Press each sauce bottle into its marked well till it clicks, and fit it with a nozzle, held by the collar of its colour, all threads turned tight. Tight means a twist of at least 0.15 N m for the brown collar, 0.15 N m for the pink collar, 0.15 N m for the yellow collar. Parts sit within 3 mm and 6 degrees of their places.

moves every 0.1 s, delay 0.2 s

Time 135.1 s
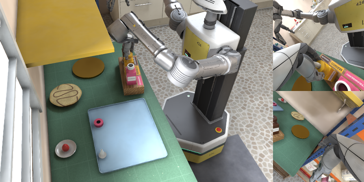C545 R474688615500600500410500456104t509490633i525612635m507613635r489613631e538673694 L489706521500600501475501403039t514477634i525422635m506422635r489428631e548672447

L501499500500497500500t500500501i500499500m500499500
L502499499500493500500t500501500r500499500
L502499499500487500500i500498500m500498500r500498500
L502499500500473500500t500501500e521485486
L502499500499458500500t500503500i500497500m500497500r500497500
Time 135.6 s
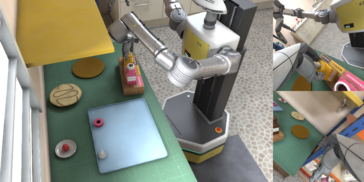C545 R474688615500600500410500456104t509490633i525612635m507613635r489613631e538673694 L489706521500600500482501402041t514479634i525421635m506421635r489427631e550671445

L503498500500450500500i500498500m500497500r500497500
L503498500500448501500r500495500e540457496
L502499500500448501500r500493500
L501499500500448501500
L501499500500448501500e524451530
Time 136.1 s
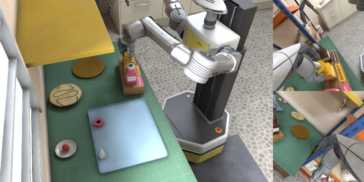C545 R475688615500600500410500456104t509490633i525612635m507613635r489613631e539672694 L489706521501600499557499418047t513481634i525418635m506418636r489422631e568651441

L501498499500448501500
L501498500500448501500
L501499500499448501500e496469546
L501500500498448501500t500499500
L501499500498448501500e488475559
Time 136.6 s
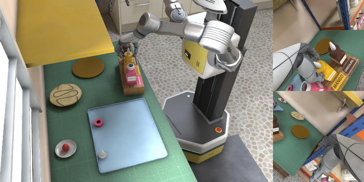C545 R474688615500600500410500456104t509490633i525612635m507613635r489613631e538672694 L489706521502600501600498498047t513481634i525418635m506417636r489417631e575631459

L501499500499448501500
L502499500498448500500e484487564
L502499500498448499500
L501499500498448500500
L501499500499448500500
